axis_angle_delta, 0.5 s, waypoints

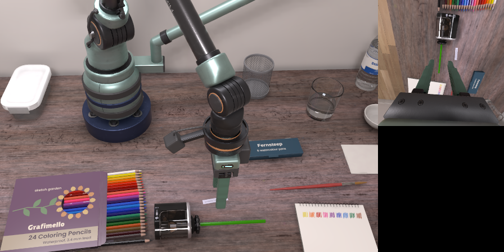R 332 225 133, 1 1 -100, -100 -2 -1, 35. Camera 728 145 726, -69 4 -72, 5 100 1

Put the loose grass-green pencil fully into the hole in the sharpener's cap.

done
